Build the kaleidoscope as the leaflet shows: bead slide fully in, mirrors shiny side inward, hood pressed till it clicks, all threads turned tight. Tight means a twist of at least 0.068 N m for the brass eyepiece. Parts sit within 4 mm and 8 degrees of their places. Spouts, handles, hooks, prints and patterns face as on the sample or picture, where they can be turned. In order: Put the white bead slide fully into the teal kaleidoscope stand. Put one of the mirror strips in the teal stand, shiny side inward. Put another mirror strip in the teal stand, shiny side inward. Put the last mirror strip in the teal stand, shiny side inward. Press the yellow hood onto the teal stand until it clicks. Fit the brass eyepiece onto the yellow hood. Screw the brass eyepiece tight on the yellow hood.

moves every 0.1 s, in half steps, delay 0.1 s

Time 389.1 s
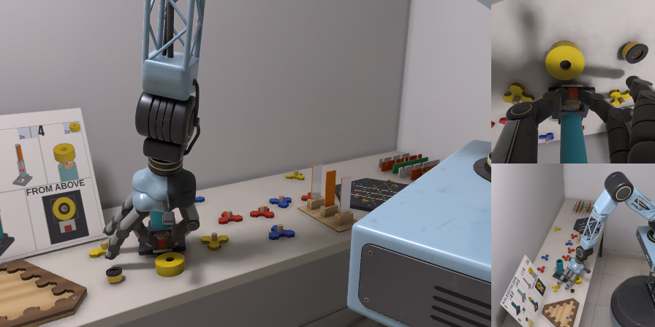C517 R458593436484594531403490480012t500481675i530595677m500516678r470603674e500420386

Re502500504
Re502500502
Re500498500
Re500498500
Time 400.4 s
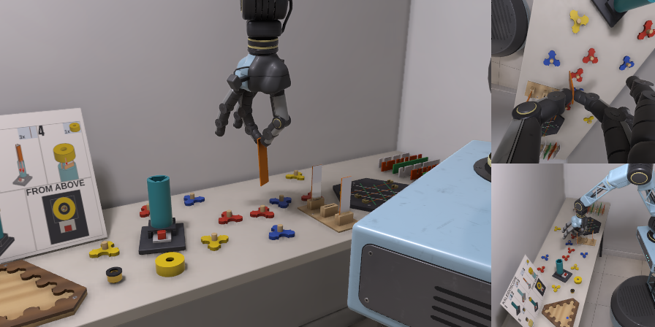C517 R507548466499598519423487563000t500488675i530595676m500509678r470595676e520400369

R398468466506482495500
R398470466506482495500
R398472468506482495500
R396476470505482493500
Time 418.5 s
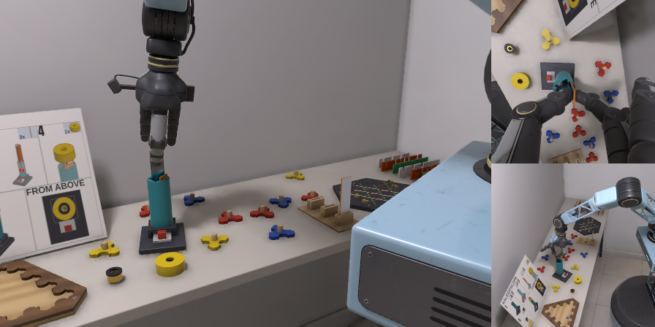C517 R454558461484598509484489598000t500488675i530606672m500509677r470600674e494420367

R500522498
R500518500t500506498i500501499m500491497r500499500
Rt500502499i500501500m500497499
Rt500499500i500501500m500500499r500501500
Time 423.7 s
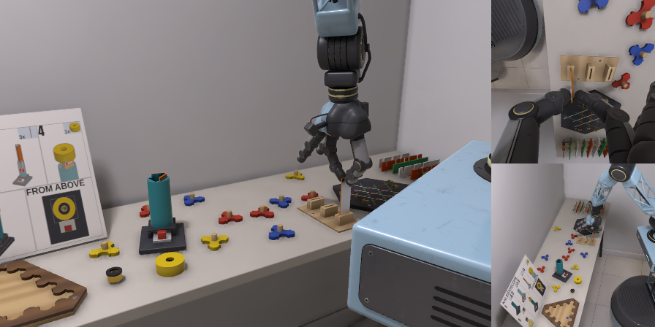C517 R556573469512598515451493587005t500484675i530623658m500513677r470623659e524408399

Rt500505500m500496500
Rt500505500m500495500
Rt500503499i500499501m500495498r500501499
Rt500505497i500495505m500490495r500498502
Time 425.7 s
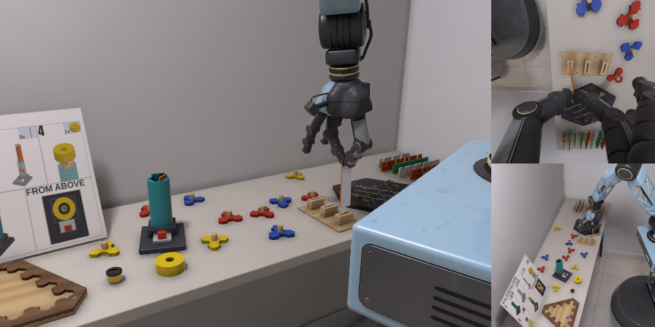C517 R555562468511598515449492586000t500488676i530601673m500509678r470608670e525403389

R461486492498468504500i500494502e530478481
R455482491500464504500
R451478489500464504500
R449476489500462504500
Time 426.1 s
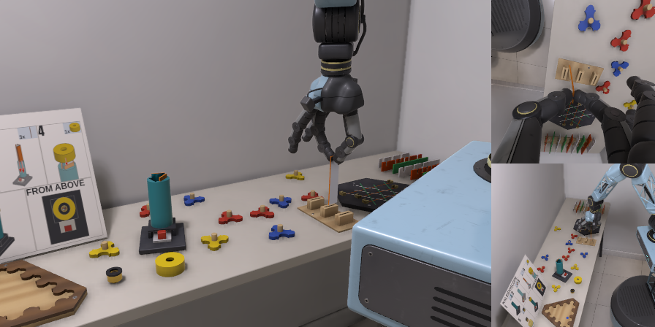C517 R548559467506598517433491574000t500488676i530595676m500509678r470608670e530400385

R445476490503462506500
R442474488503462506500
R440472486502462504500
R438472486504462504500
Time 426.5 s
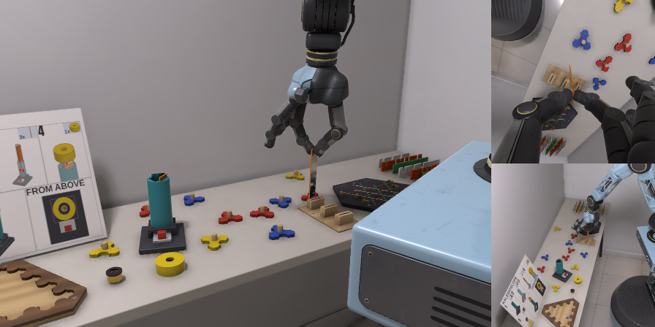C517 R535553464497598519414488549000t500488676i530594676m500509678r470608670e539394379

R436470486506464503500
R432468485506464503500
R428468483506462503500
R426468485506462503500
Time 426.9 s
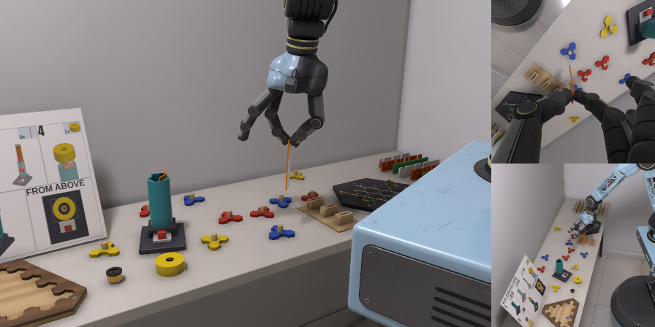C517 R520547461490597521404485523000t500488676i530594676m500509678r470608670e545390373

R424468484506464503500e512490479
R418470482508464503500
R416470482508464503500
R414472485510464503500
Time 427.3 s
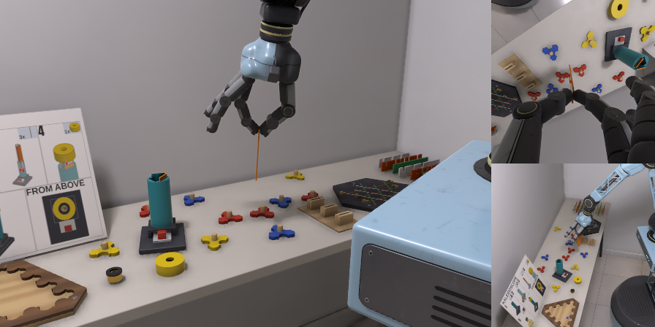C517 R505541458483596523401483499000t500488676i530594676m500509678r470608670e547389370

R410474483510464503500
R406478481512464501500
R406482481512464501500
R404488484512464503500
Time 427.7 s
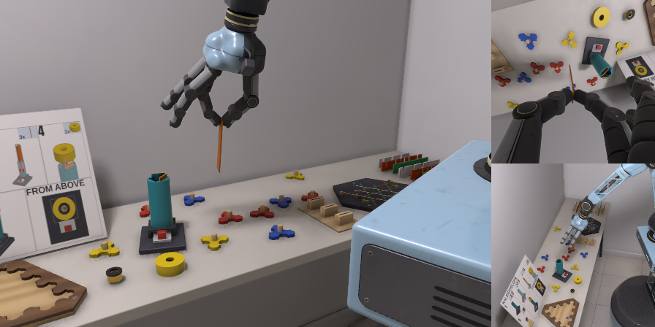C517 R484535454476594525406484469000t500488676i530594676m500509678r470608670e545389367

R404494484512464503500
R410502485514464503500
R420508488514466503500
R443510492512472501500
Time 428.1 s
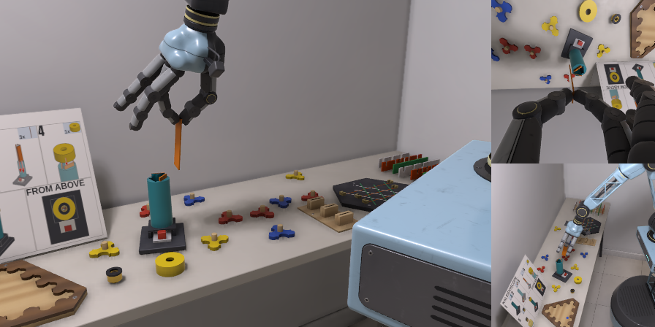C517 R466534451469591527416488447000t500488676i530594676m500509678r470608670e541390369

R467510495510478501500
R486508497506486501500
hold
hold
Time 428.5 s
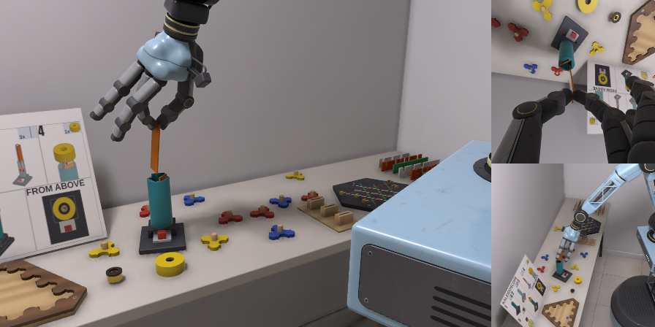C517 R457536450465589528427492432000t500488676i530594676m500509678r470608670e539392372

hold
hold
R500508500500500502500
R498516500500498504500
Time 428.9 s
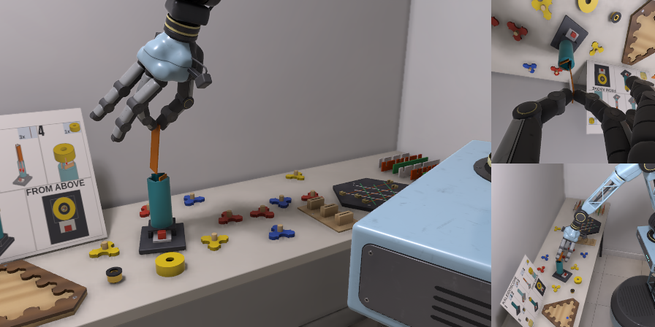C517 R457536450464589528427492432000t500488676i530594676m500509678r470608670e539392372

R500518502
R500514500
R500512498
R500510498
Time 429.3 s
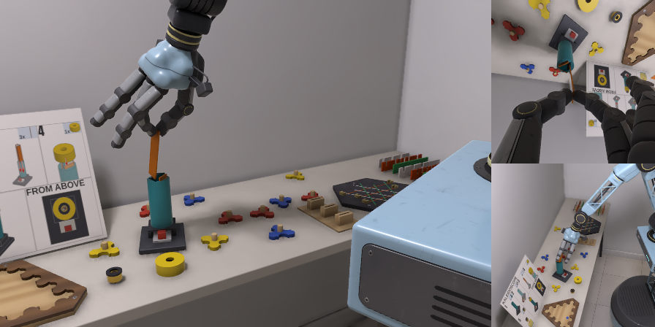C517 R457540450463589528427491432000t500488676i530594676m500509678r470608670e539393376

R498506496
R495502492e491502487
R499500492e490500485
R501500494498500498500e493500491
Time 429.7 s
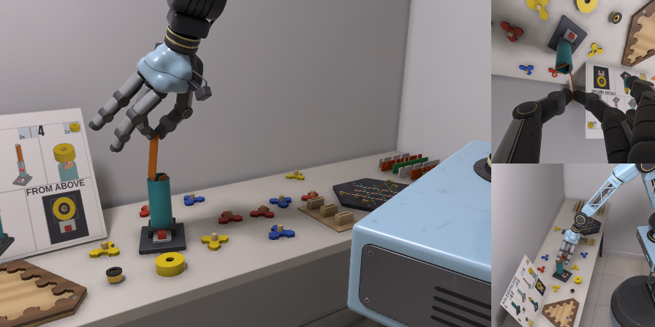C517 R456541449463589528427491432000t500488676i530594676m500509678r470608670e537393376

R498498504493500493500e484506498
R489500515487500487500
R482502520482500486500
R484504522482500486500
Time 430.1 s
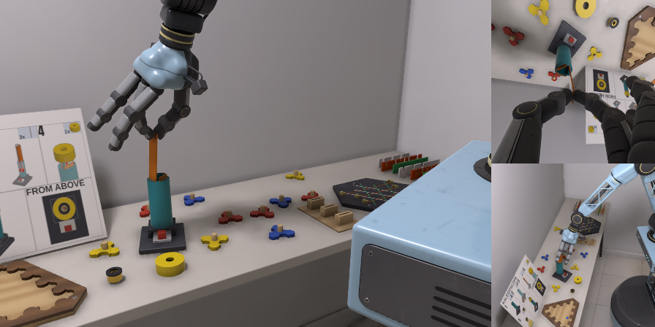C517 R455541450468592522427491432000t500488676i530594676m500509678r470608670e534394375

R484504522482500486500
R486508518484500485500
R488514517487500489500
R491514511491500493500
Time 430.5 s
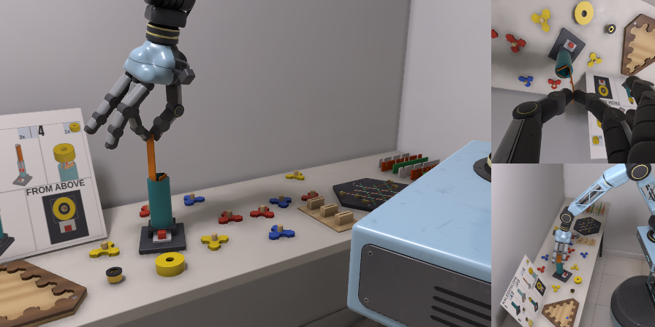C517 R452543454479597509426490434000t500488676i530594676m500509678r470608670e524401380

R497510506
hold
hold
R500498500
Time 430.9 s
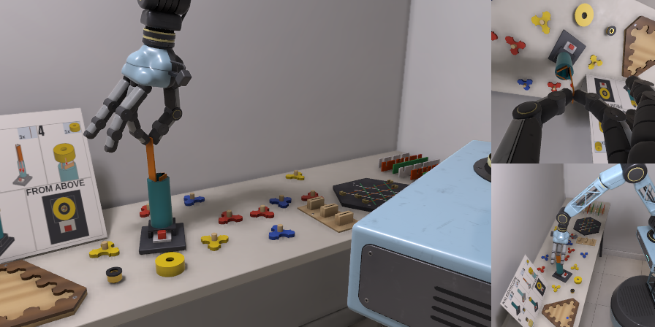C517 R452544455480598507426490434000t500488676i530594676m500509678r470608670e522402382

hold
hold
R500516500
R500536502
R500550502
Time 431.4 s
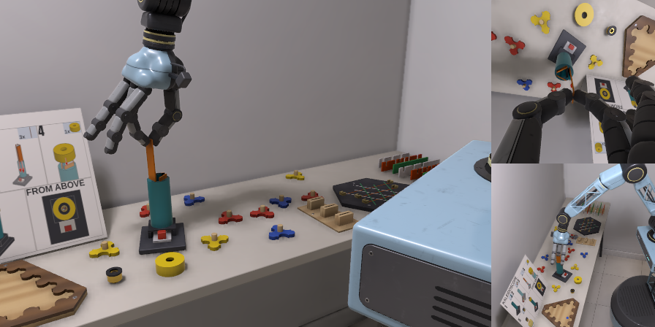C517 R451546455480598507426490434000t500488676i530594676m500509678r470608670e521403382

R500554502e476522519
R500552500e476522519
R500546500498500500500e480520520
R500534500
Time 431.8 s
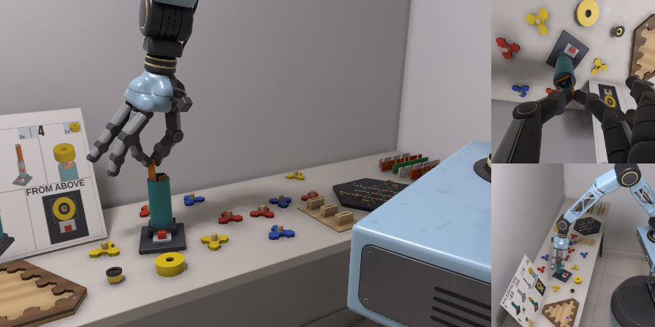C517 R451558455480598507426490434000t500488675i530594676m500509678r470608670e517407386

R500524502
R500520500
R500518500t500506498m500490496
Rt500502499m500496498
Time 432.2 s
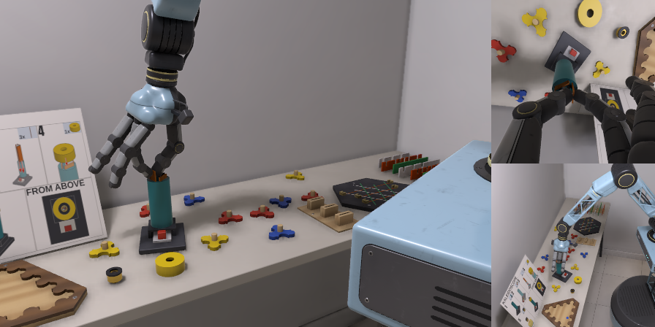C517 R452563455480598507426489434000t500488676i530594676m500509678r470608670e514410389

Rt500499500m500501500
R500496500
R500494500t500499500
R500494500m500501500
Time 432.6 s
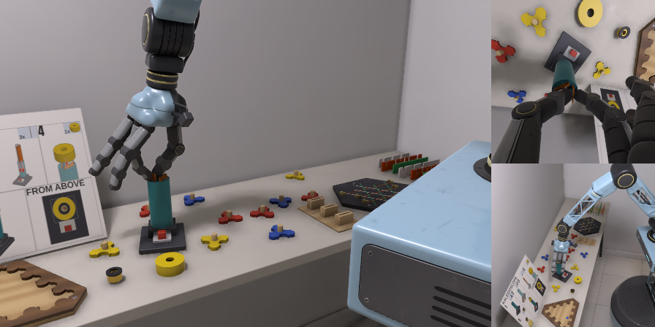C517 R451563455480598507426489434001t500486676i530594676m500511678r470608670e514410389

Rt500497500i500504498m500504500r500502499
Rt500496499
Rt500497500i500508496r500504497
R500496500t500498500m500501500
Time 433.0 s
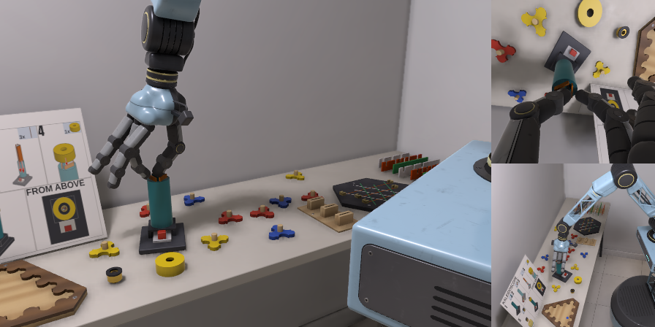C517 R451563455480598507426489434007t500484675i530598674m500514678r470608670e514410389

R502482498502498500500t500495501i500510495m500503500r500507495
R507468489502492500500t500490501i500512493m500507500r500505496
R524476461504480500500t500489500i500513492m500510500r500511491
R540500436504468498500t500489500i500512492m500511500r500511491
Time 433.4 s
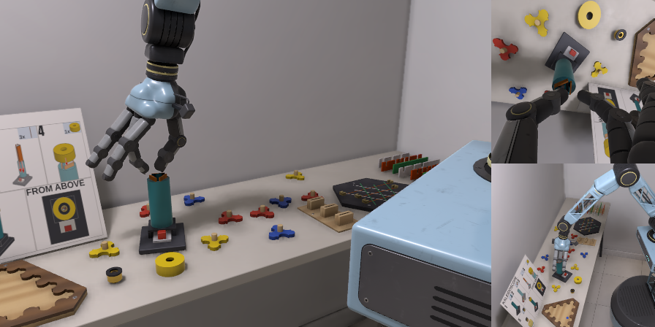C517 R452558453480598507428490431018t500478676i530610668m500519678r470613667e516408387

R542532419504464496500t500489500i500509493m500512500r500510492
R536554418504462496500t500489500i500508494m500512500
R526572423504462496500t500488500i500506495m500512500r500502498
R521578432502460496500t500488500m500511500e478522524
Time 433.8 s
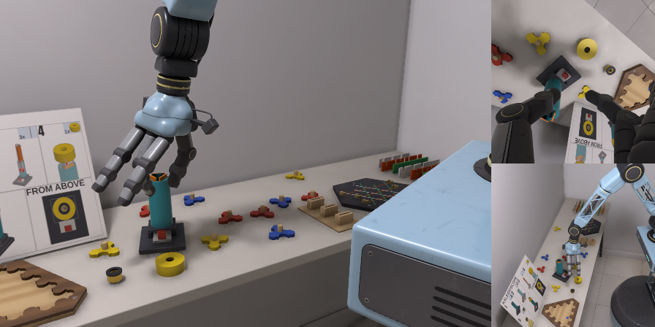C517 R461568435481598505452495412048t500463676i530623658m500535678r470624658e521405387

R514576440502462496500t500488500m500511500e473528531
R511566451500464496500t500492500r500503497
R509546467500472496500
R505528485500480498500
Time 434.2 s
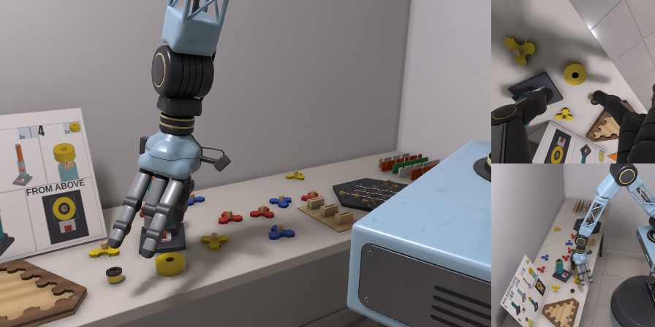C517 R463581425483599501474497403068t500453676i530624657m500545678r470622660e517409392

R499510494
R502502500
R502500500498500500500
R500500500
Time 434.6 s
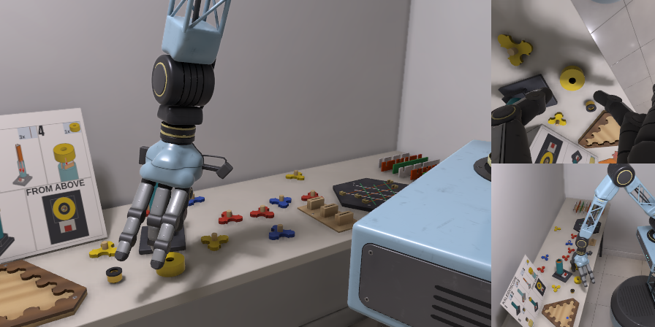C517 R464584424484599500480497402070t500452676i530624657m500546678r470622659e516411395

R500500500500500500500
hold
R500502500t500502500m500498500r500503497
R500520502t500503499i500500501m500496499r500502498
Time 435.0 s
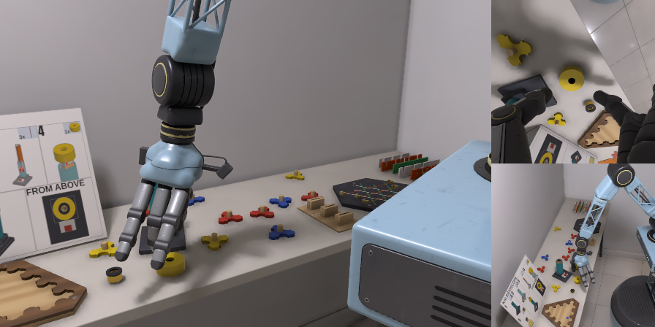C517 R464584423484599500480497402070t500452676i530624657m500546678r470622659e516411395

R500542500t500508499i500496504m500488498r500499500
R498550500t500502500i500500501m500498500r500503497
R498546500i500501499m500500501
R500538500t500502500m500499501
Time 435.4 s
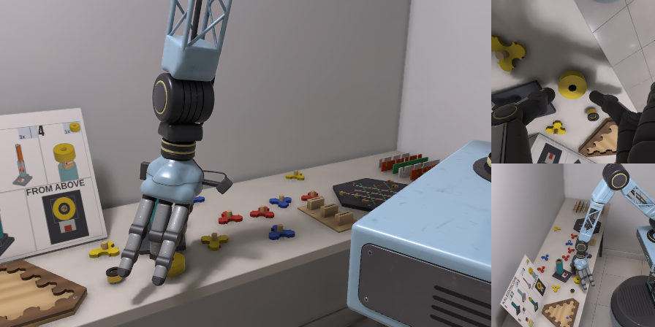C517 R463592424484599500480497402059t500457676i530624658m500539678r470619662e513416400

R502534500t500506500m500494500
R500520500t500510500m500491500
Rt500512500m500489500
Rt500504499m500493498
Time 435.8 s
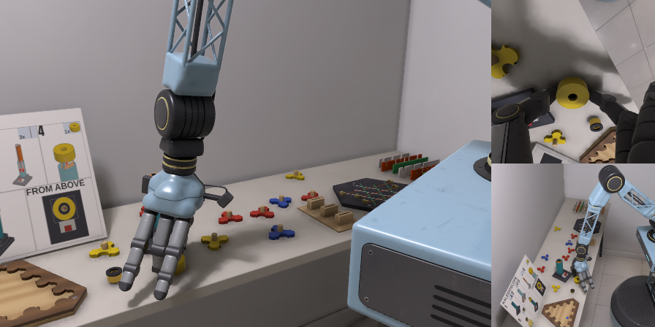C517 R464598424484599500480497402051t500462676i530622660m500536679r470621661e510421404

R500502500t500513496i500499500m500476492r500501499
Rt500524492i500496503m500461484r500497503
Rt500528491i500493505m500457482r500494505
R500498500t500529491i500494504r500493505
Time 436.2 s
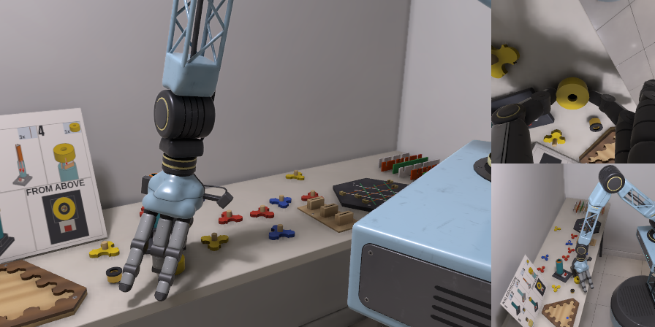C517 R464598424484599500480497402047t500463675i530613666m500533677r470617663e510421404

R500486500i500497502r500493505
R500472500i500499500r500494504
R500458500m500458483r500493504
R502456500r500493504
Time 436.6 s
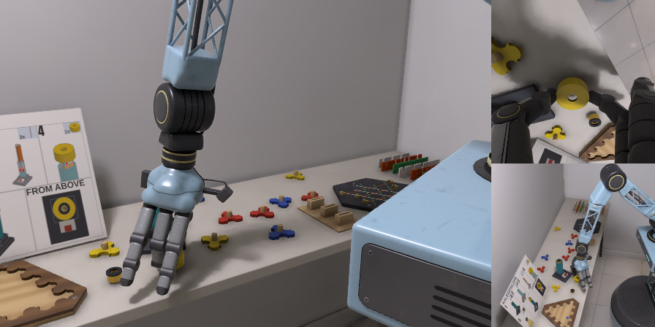C517 R464593424484599500480497402047t500463675i530604673m500533677r470609670e512417401

R500462500i500504497r500493504e513474467
R500472500r500493504e505482473
Re503490486
R500496500
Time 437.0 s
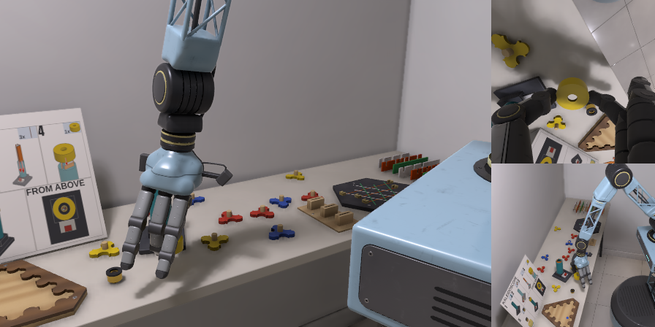C517 R463587424484599500480497402047t500463675i530602674m500533677r470601674e514413397

R502500500
Rr500498501
hold
hold
R499486506502508500500
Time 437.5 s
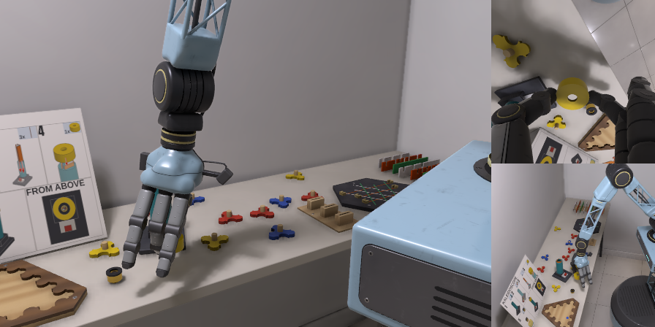C517 R464587424484599500480497402047t500463675i530602674m500533677r470598675e515413396

R497470514504518500500
R496452521506528501500
R495442527508534503500
R493432531508536503500
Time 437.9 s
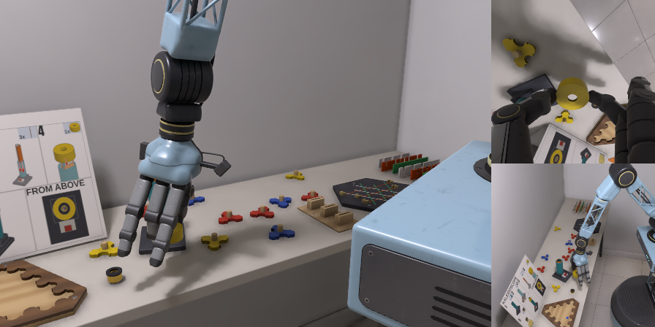C517 R463579427483598506466499406047t500463675i530602674m500533677r470598675e516408387

R489428533506536503500
R486430540507536505500
R483432548509536505500
R480440560509536505500
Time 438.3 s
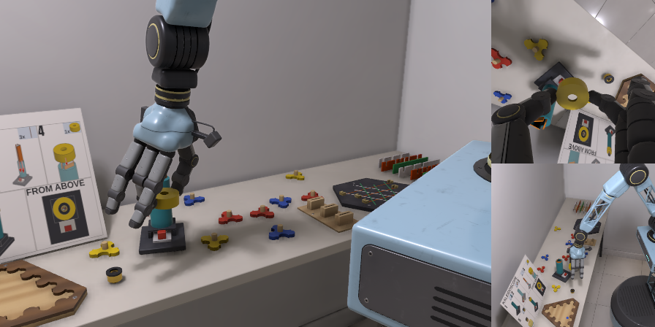C517 R461566434482598513445502416047t500463675i530602674m500533677r470598675e518403377

R475452569509534507500
R476472577509534507500e470516483
R479488574507532507500e461522492
R483500550507526507500
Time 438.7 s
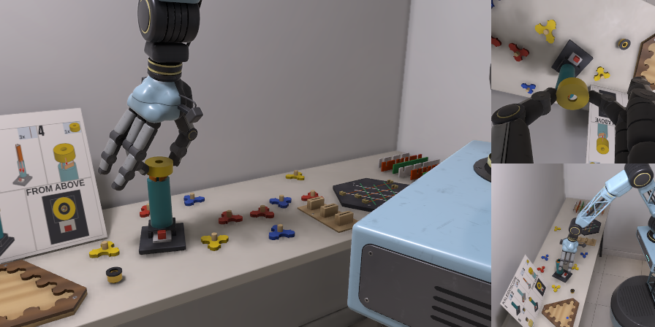C517 R456555450482595524423502436047t500463675i530602674m500533677r470598675e513405370

R493508529505518506500
R499506510504508504500
hold
hold
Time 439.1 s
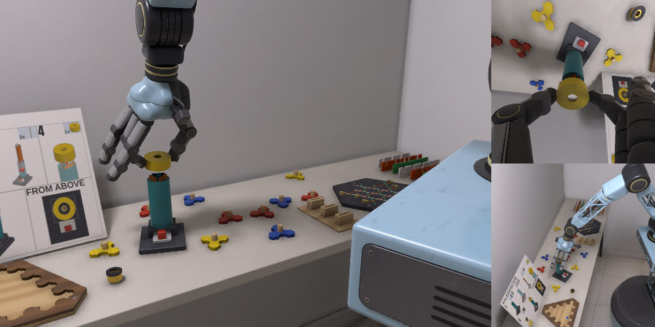C517 R454556456482594529417501445047t500463675i530602674m500533677r470598675e510406370

hold
R500512498
R500522498
R502526498
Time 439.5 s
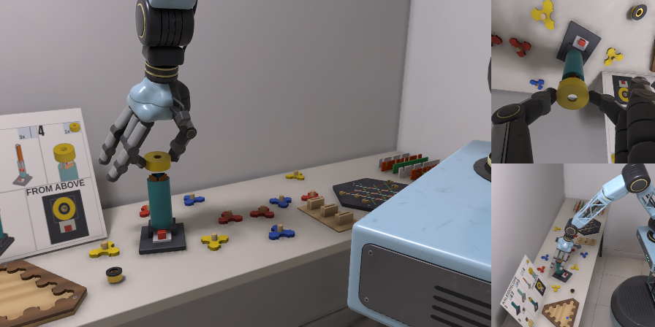C517 R454557456482594529417501445047t500463675i530602674m500533677r470598675e510407370

R502522500
R502518500
R500514500498500500500
R498508502
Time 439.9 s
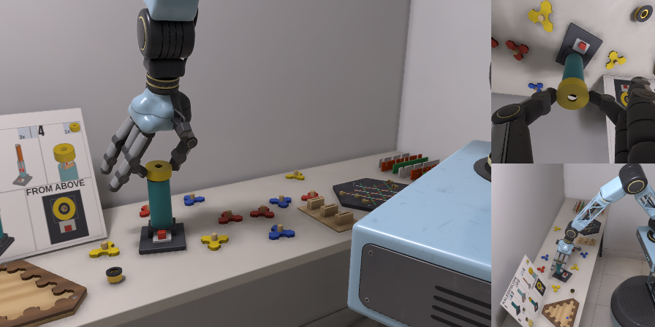C517 R454562456482594529417501445047t500463675i530602674m500533677r470598675e508409373

R497504506498500500500
R495504507494500497500
R495504507489500493500
R497504506485500491500
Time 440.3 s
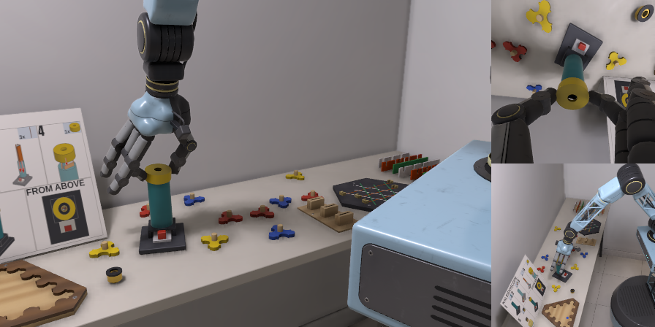C517 R454563456483595527417501445047t500463675i530602674m500533677r470598675e507410375

R497504506483500490500
R497506506485500489500
R496504504487500491500
R500502500
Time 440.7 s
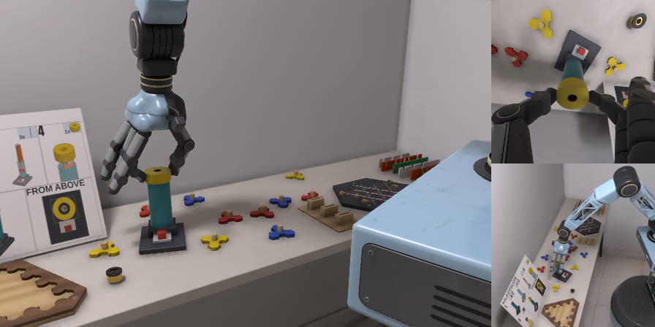C517 R453565457491598515417501444047t500463675i530602674m500533677r470598675e503414379

R500502500
R500506498
R500510500e492508497
R500512500t500529490m500459484r500499500e492508497
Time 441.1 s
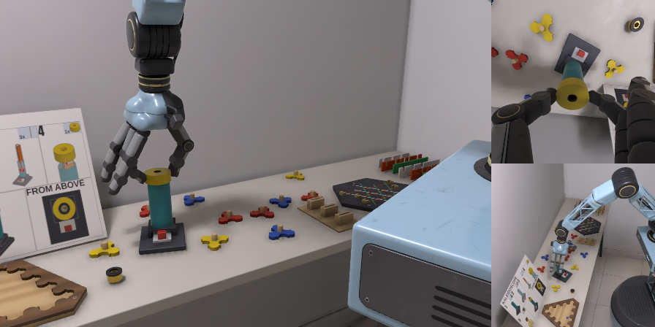C517 R453565457492599513417500445047t500463675i530602674m500533677r470598675e502415379

R500516498e492508503
R500518498
R500518498r500498501
hold
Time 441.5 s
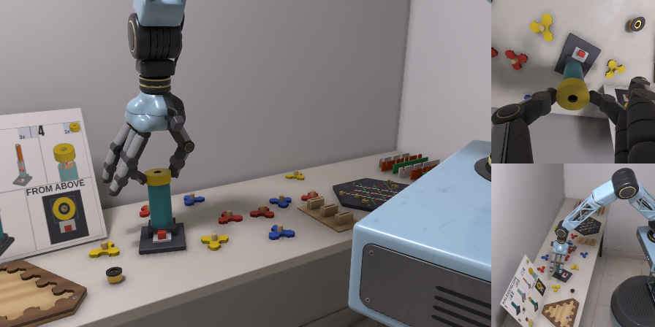C517 R453566457491599514417500445046t500463675i530602674m500533677r470596676e502415379

Rt500528491m500458483
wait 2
R500510498
R500502498
R500500498
R500500498
